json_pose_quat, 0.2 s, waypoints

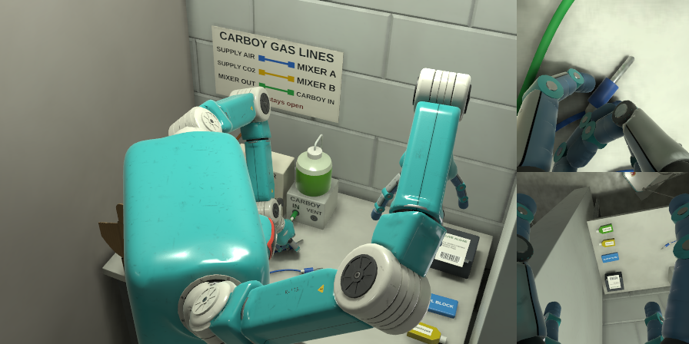R 363 -211 708, 0 0 -100, 0 100 0, 126, tips 0 -73 123, 72 0 123, 0 72 123, -72 0 123. L 292 415 16, 41 21 -89, 78 42 46, 0, tips 0 -23 79, 18 0 123, 0 6 96, -18 0 123. Base. Camera -12 -948 1426, 12 77 -63, 99 -16 -2
{"right": {"position": [0.363, -0.211, 0.708], "rotation": [0.001, 0.000, -1.000, 0.000], "gripper": 0.126, "thumb": [0.000, -0.073, 0.123], "index": [0.072, 0.000, 0.123], "middle": [0.000, 0.072, 0.123], "ring": [-0.072, 0.000, 0.123]}, "left": {"position": [0.292, 0.415, 0.016], "rotation": [0.125, 0.501, 0.832, 0.202], "gripper": 0.000, "thumb": [0.000, -0.023, 0.079], "index": [0.018, 0.000, 0.123], "middle": [0.000, 0.006, 0.096], "ring": [-0.018, 0.000, 0.123]}, "base": [0.000, 0.000, 0.000]}

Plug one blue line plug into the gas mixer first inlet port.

{"left": {"position": [0.292, 0.415, 0.014], "thumb": [0.000, -0.023, 0.085], "middle": [0.000, 0.014, 0.084]}}
